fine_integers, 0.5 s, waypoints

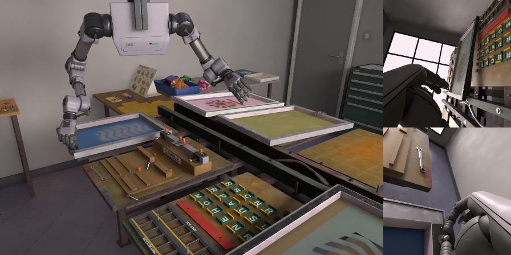R 211 -383 37, -1 0 -100, 98 -19 -1, 5, tips 15 32 108, 22 60 110, 5 44 69, -11 40 62, -27 38 55. L 427 413 282, 42 53 -74, -90 36 -26, 96, tips 15 12 123, 26 -105 124, 5 -106 125, -16 -106 122, -40 -102 103. Base. Camera 1662 -145 668, -90 23 -36, 25 97 0
21087,-38265,3741,-24214,-19952,191,510,1507,3223,10840,2205,6019,11013,500,4448,6854,-1141,4020,6152,-2726,3820,5460,42662,41326,28177,-14447,19338,2350,9600,1503,1199,12309,2592,-10544,12443,500,-10620,12530,-1612,-10633,12168,-3973,-10203,10318,0,0,0

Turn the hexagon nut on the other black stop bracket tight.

21392,-37992,3823,-12527,-28803,0,357,1484,3289,10837,2188,6037,11010,500,4348,7354,-1155,4019,6526,-2717,3790,5913,42696,41372,28221,-14442,19322,2357,9600,1500,1195,12310,2592,-10540,12445,500,-10617,12531,-1612,-10633,12168,-3972,-10201,10319,10,13,1
